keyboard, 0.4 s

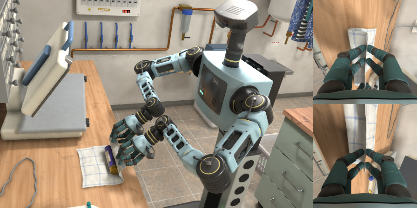R -92 774 1024, -72 65 -24, -62 -76 -21, 0, tips 19 -8 133, 19 7 133, -19 5 133, -19 -9 132. L -47 774 885, -72 65 -25, -62 -76 -20, 0, tips 19 9 132, 19 -4 133, -19 -6 133, -19 10 132. Base. Camera 845, 6 49 87, 99 -11 0

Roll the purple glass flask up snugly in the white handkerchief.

R> a36 f16 s12 i1 l4 L> a36 f15 s12 i1 l4
